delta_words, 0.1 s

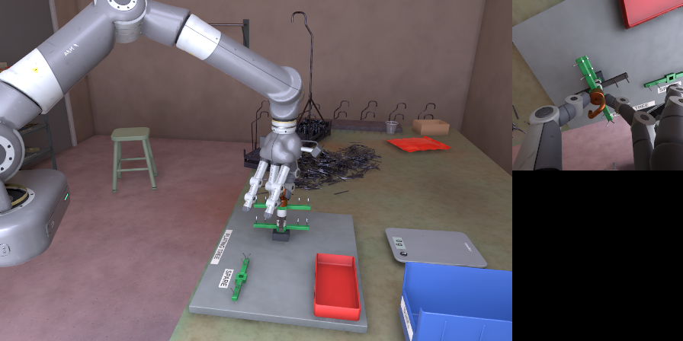R 69 431 952, 0 100 0, -54 0 -84, 22, tips 0 -25 176, 30 118 163, 0 20 178, -30 118 163. Base. Camera 574, 0 36 93, 100 -1 0

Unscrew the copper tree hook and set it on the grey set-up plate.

R up 1 ccw 27 close 15t500513496i500492506m500481493r500492506 B500500500
